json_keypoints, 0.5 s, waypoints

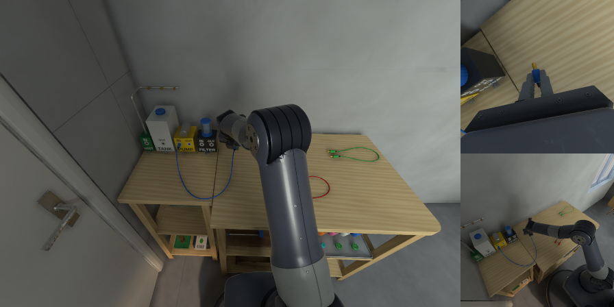R 655 161 95, 41 -13 -90, -27 -96 1, 14. Base. Camera 24 158 658, 72 3 -69, 4 -100 0
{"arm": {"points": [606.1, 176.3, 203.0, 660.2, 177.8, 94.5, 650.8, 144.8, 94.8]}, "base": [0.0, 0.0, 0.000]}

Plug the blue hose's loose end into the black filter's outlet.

{"arm": {"points": [599.7, 236.2, 204.1, 650.8, 247.0, 95.5, 651.1, 226.7, 95.6]}}
